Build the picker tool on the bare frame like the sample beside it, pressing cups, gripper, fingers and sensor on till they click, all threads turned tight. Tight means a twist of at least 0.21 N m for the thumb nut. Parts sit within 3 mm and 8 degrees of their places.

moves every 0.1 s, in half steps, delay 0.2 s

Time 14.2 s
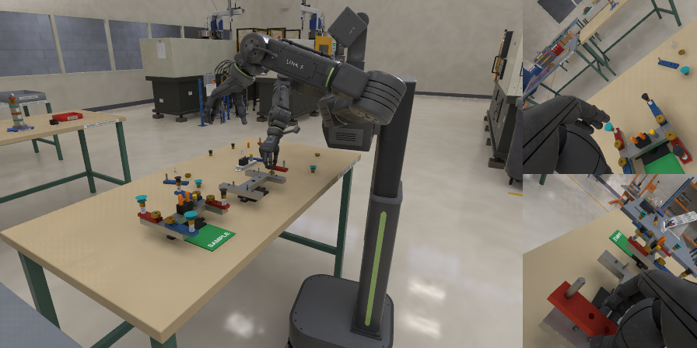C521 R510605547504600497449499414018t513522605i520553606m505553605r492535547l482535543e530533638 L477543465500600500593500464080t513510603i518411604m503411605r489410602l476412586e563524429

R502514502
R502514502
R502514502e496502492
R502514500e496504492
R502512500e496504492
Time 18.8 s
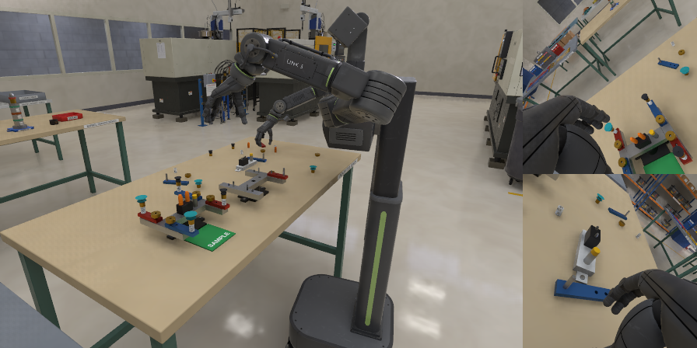C521 R503613658501600498414499448047t513509604i520569605m505569606r492534555l482533550e590541678 L477543465500600500593500464080t513510603i518411604m503411605r489410602l476412586e563524429

R494516636502518502500
R492516636502518502500e462518495
R494514628502516502500
R493510606504514500500
R496508576504512500500
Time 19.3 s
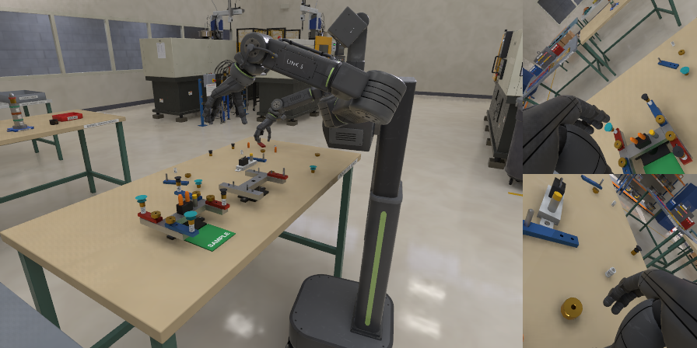C521 R502616687500600498408500460047t513509604i520569605m505569606r492534555l482533550e587546678 L477543465500600500593500464080t513510603i518411604m503411605r489410602l476412586e563524429

R497504542
hold
hold
hold
hold
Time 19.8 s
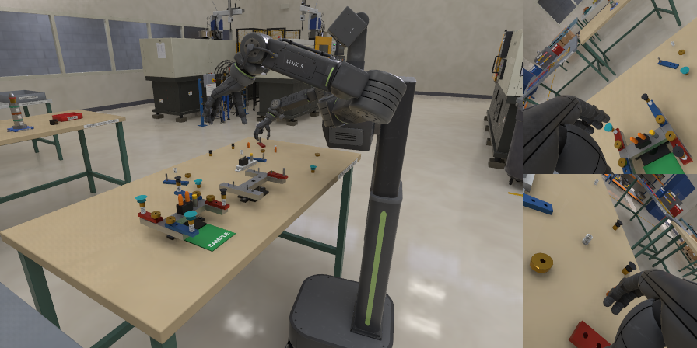C521 R501618702500600499406500467047t513509604i520569605m505569606r492534555l482533550e581549676 L477543465500600500593500464080t513510603i518411604m503411605r489410602l476412586e563524429

hold
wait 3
R500514502t500505500i500495500m500495499
R502530504t500506500
R502542506i500495500m500495500
R502542504t500504500i500495500m500496500
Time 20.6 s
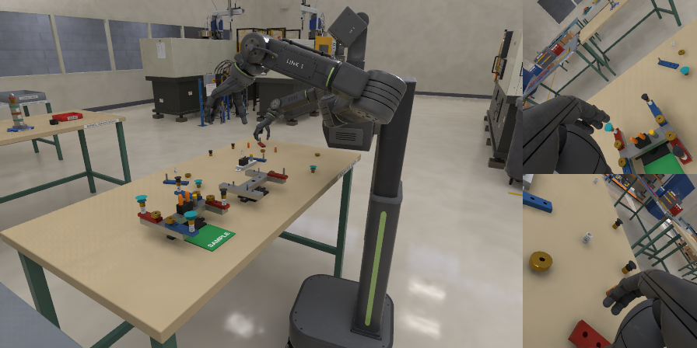C521 R500618702500600500405500467045t513510604i520568605m505568605r492534555l482533550e581549676 L477543465500600500593500464080t513510603i518411604m503411605r489410602l476412586e563524429

R502534502t500504500i500496500m500496500
R502526500i500496500m500495500
Rt500504500i500496500m500496500
R502506500i500496500m500496500
Rt500504500i500496500m500496500
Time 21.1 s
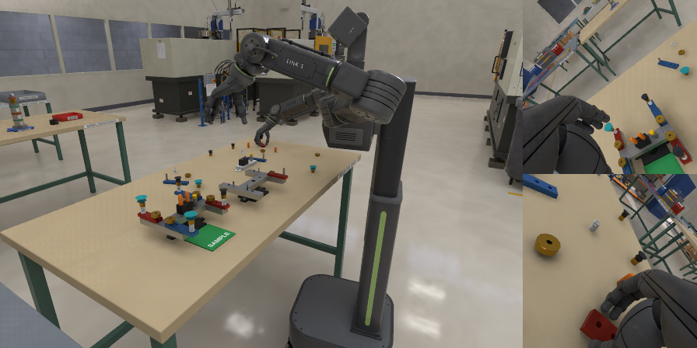C521 R500627703500600500406500467029t513518604i520560605m505560605r492534555l482533550e578554675 L477543465500600500593500464080t513510603i518411604m503411605r489410602l476412586e563524429

Ri500496500m500496500
Rt500504500i500496500m500496500
Rt500499500i500496500m500501500
Rt500505499i500499499m500498499
Rt501515496i499495498m500494497r500500498l500500498
Rt502524492i498491497m500490496
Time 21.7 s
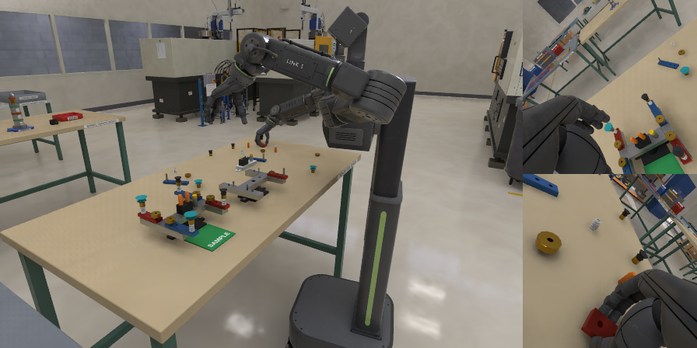C521 R500627703500600500405500467022t513520605i520554605m505555605r492534555l482533550e577554675 L477543465500600500593500464080t513510603i518411604m503411605r489410602l476412586e563524429

Ri498490497m500489496r500500497l501500498
R502482498i498488497l501501498
R502452496t502521493m499488496r499500498
R497430474500496500500r499500498l500500498
R492422438500492502500t502522492i499489496r500500498l500500498e538446513
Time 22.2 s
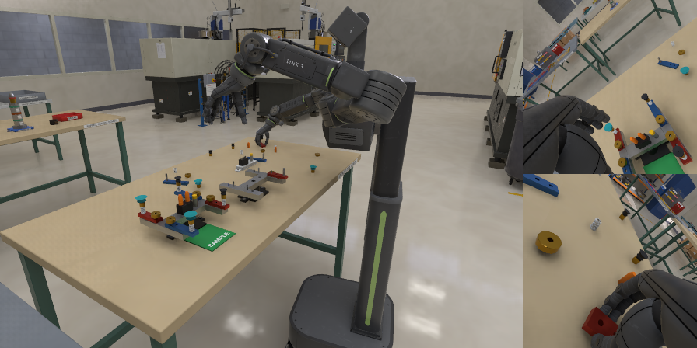C521 R501627703500600500405500467019t513523604i519555605m506555605r492534553l482533548e578554675 L477543465500600500593500464080t513510603i518411604m503411605r489410602l476412586e563524429

R489436402500490502500e534448513
R486456378500488502500r500500498l500500498
R484472366500486500500
R482480363500484500500
R482484363500484500500r500501499l500501499
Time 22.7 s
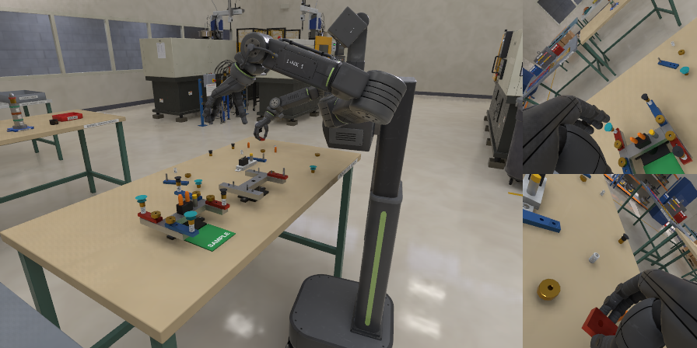C521 R498614690499600501407500463018t513523604i520554605m505554605r492534550l482534545e585545677 L477543465500600500593500464080t513510603i518411604m503411605r489410602l476412586e563524429

R482486363500484502500e482478497
R484486362498486502500e468472493
R484484362498486502500
R484486362500486500500r500501499l500501499
R484486362500484500500
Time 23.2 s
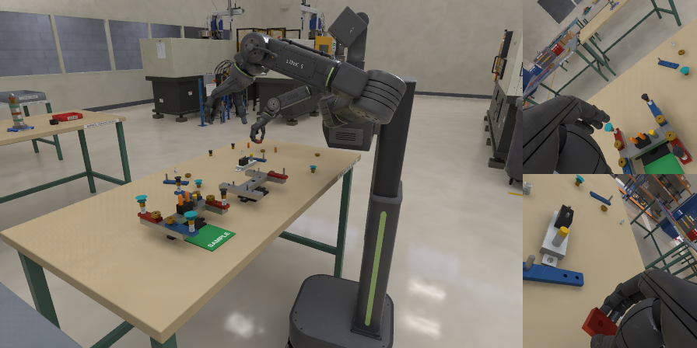C521 R494611662499600501412500453018t513523604i520554605m505554605r492535548l482534543e583540677 L477543465500600500593500464080t513510603i518411604m503411605r489410602l476412586e563523429

R482486363500484500500e441486482
R484486364500484502500
R484484364500486502500
R484484364500486502500
R484486364500486502500e415480455
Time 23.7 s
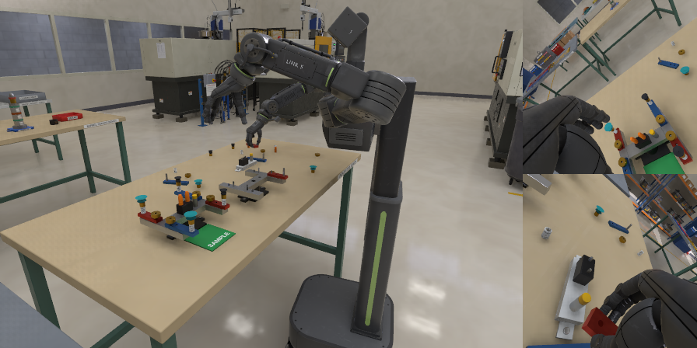C521 R490608633499600502417500444018t513523604i520554605m505554605r492535547l482535542e572535673 L477543465500600500593500464080t513510603i518411604m503411605r489410602l476412586e563524429

R482486365500486502500e416478451
R482486365500486502500
R484486364500486500500
R484486364500484500500
R484486364500484502500e420496426
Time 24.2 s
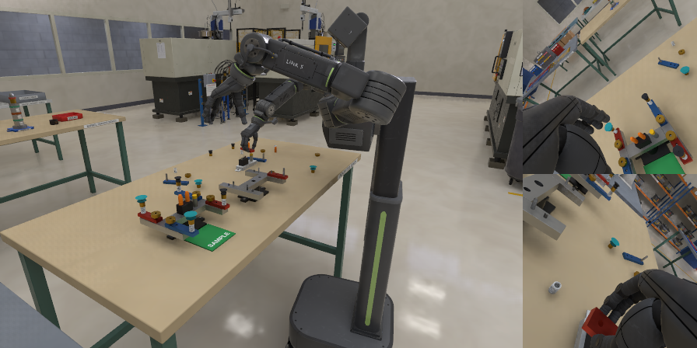C521 R486606608498600502423499436018t513523604i520554605m505554605r492535547l482535542e555531664 L477543465500600500593500464080t513510603i518411604m503411605r489410602l476412586e563524429

R484486364498486502500e421496418
R484486366498486502500e427494414
R484486366500486502500
R484484366500486502500
R484484364500486502500
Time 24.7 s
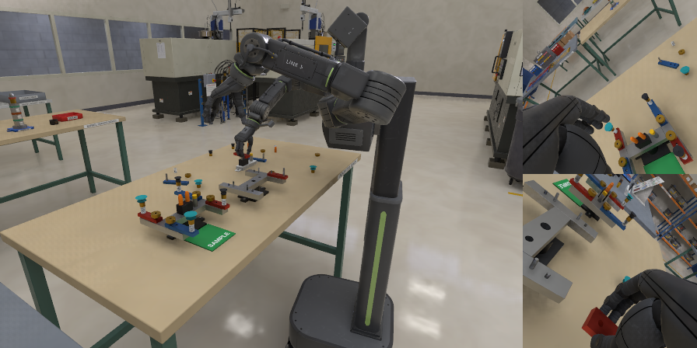C521 R481603576497600502431500428018t513523604i520554605m505554605r492535547l482535542e538530649 L477543465500600500593500464080t513510603i518411604m503411605r489410602l476412586e563524429

R484484364500486502500e447506392
R484486366500484502500e453512389
R484486366500484502500e459536393
R482488367500484502500e465568397
R482492367500486502500e471586395
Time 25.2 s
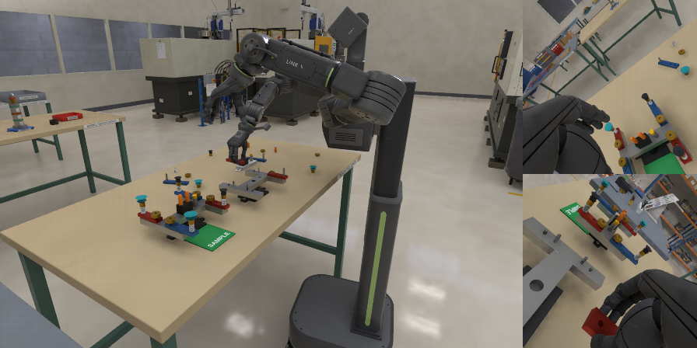C521 R477600548497600503439500421018t513523604i520554605m505554605r492535547l482535542e526530627 L477543465500600500593500464080t513510603i518411604m503411605r489410602l476412586e563524429

R484504388500488502500e483590404
R492526424e494584430
R497534462e501566462
R500526488
hold
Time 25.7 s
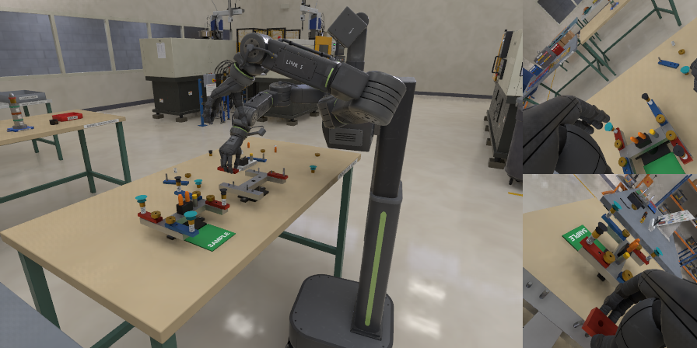C521 R473600522496600503447501415018t513523604i520554605m505554605r492535547l482535542e520546607 L477543465500600500593500464080t513510603i518411604m503411605r489410602l476412586e563524429

hold
hold
hold
Rm499488494r499501500
hold
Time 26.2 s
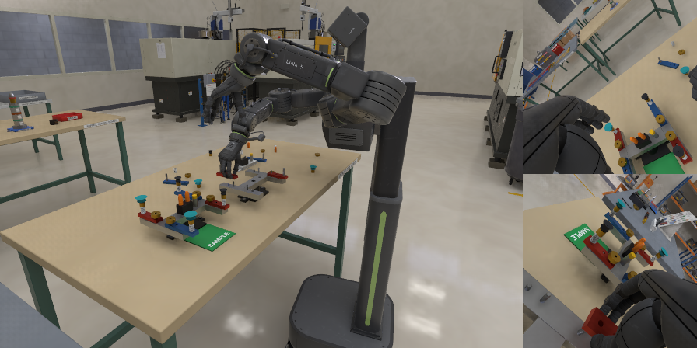C521 R473604520496600503447500415018t513523604i520554605m505554605r492536547l482535542e520551605 L477543465500600500593500464080t513510603i518411604m503411605r489410602l476412586e563524429

R504498504
hold
hold
hold
hold
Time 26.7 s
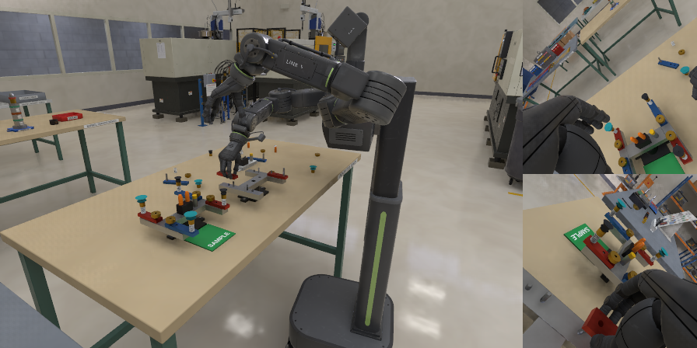C521 R473604520496600503447500415018t513523604i520554605m504554605r491536547l482535542e520551606 L477543465500600500593500464080t513510603i518411604m503411605r489410602l476412586e563524429

R502502502498498500500
R502506500498496498500
R502510500496494496500e504526498
R502512500e504528496
R502514502498496498500e504530496
R504514502
R504514502
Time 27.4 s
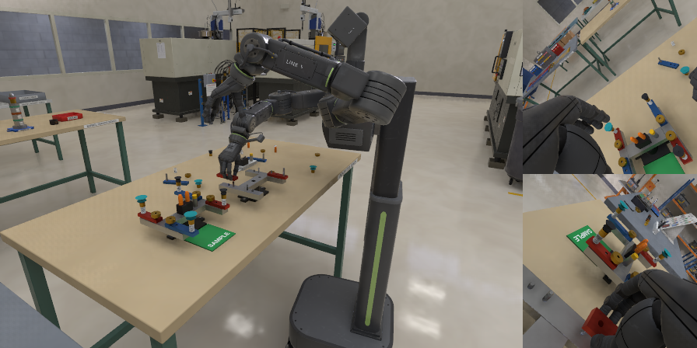C521 R473605520497600501449500414018t513523604i520554605m504554605r491536547l482535542e521554606 L477543465500600500593500464080t513510603i518411604m503411605r489410602l476412586e563524429

R504514502t501522493m501489495
R502514502e504522494
R502512500
R502512500
R502512500
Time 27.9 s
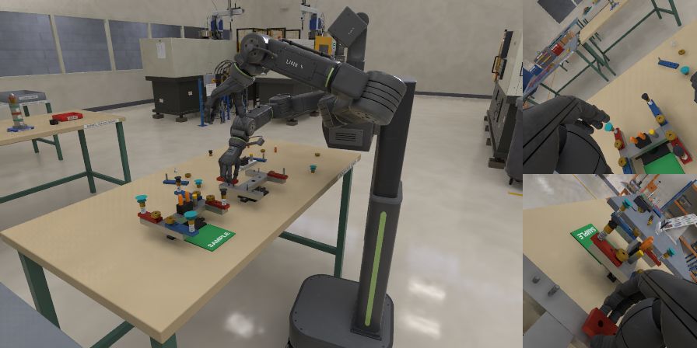C521 R473609520497600501450499413019t512522604i520554605m505554605r491536547l482535542e521557606 L477543465500600500593500464080t513510603i518411604m503411605r489410602l476412586e563524429

R504512502e504520496
R504512502e504522494
Rt502523492i499491497
R502506502
hold
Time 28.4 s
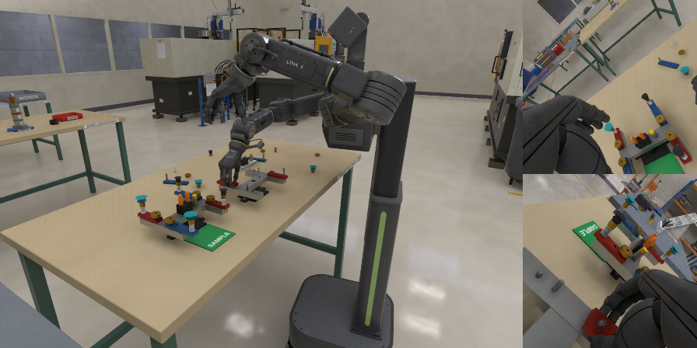C521 R473611520497600501450499413019t512522604i520553605m506553605r491536547l482535542e522561605 L477543465500600500593500464080t513510603i518411604m503411605r489410602l476412586e563524429

hold
R502498500t501519494i499493498m499491496
Rt500507498i500497499m500496498
R502496500t500499500i500501500m500501500
Rt500499500i500501500
R504494502t500499500i500502500m500502500
R504490502t500499500i500502500m500502500
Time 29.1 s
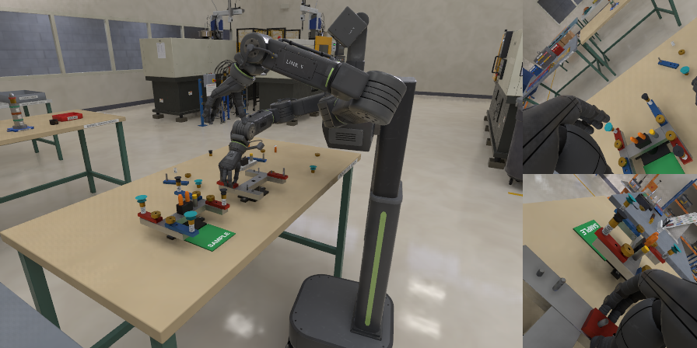C521 R473612520497600501450500413021t512521604i520554605m506554605r491536547l482535542e523562605 L477543465500600500593500464080t513510603i518411604m503411605r489410602l476412586e563524429

R504466506t500496500i500505500m500505500r500500501l500500501
R504442516t500491500i500511500m500510500r500498503l500499503
R506436552t500490500i500512500m500512500r501497504l501498505
R511450592500498500500r500499504l500499503
R514472626500496498500r500500503l501498503e520488613
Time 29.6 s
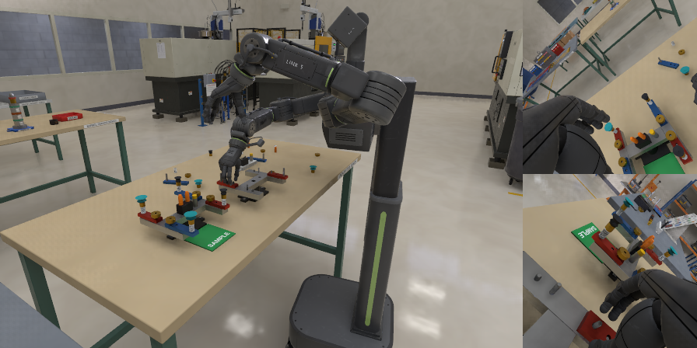C521 R473609521497600501450499413028t512518605i520559605m506559605r491536548l481535543e522560606 L477543465500600500593500464080t513510603i518411604m503411605r489410602l476412586e563524429

R514492642500496498500r500500503l501499502e532500621
R515504648500496498500l501499502e542504621
R515510646500496498500r500500502e550508614
R517512646500494498500l500500501e555506608
R517514646r500500501
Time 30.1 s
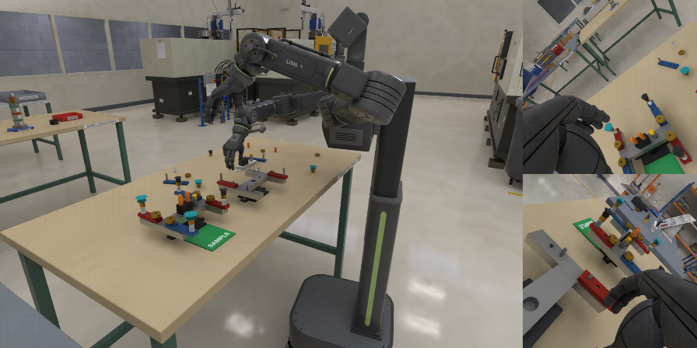C521 R475602544497600500452499412048t512509605i520569605m506569605r492534554l482532549e526558628 L477543465500600500593500463080t513510603i518411604m503411605r489410602l476412586e563524429

R517514648500496498500
R517514648500496498500
R515512648500496498500
R515514648500496498500
R515512646502496498500e566500560
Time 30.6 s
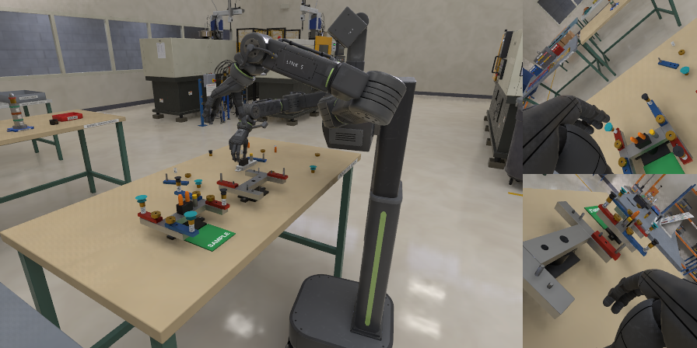C521 R478604574498600500454499411048t512509605i520569605m506569605r492534555l482532550e539560650 L477543465500600500593500464080t513510603i518411604m503411605r489410602l476412586e563524429

R517514646502496498500e564494554
R515512646500494498500
R515512646
R515512646500496500500
R515512646502496500500
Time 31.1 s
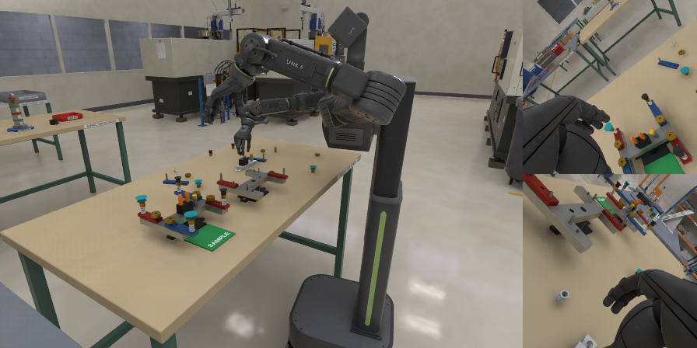C521 R481607605499600500457500410048t512509605i520569605m506569605r492534555l482532550e554560663 L477543465500600500593500464080t513510603i518411604m503411605r489410602l476412586e563524429

R515516644502496498500
R514522636500496498500
R511536604
R508546564500498500500e506508500
R505536530e500504498
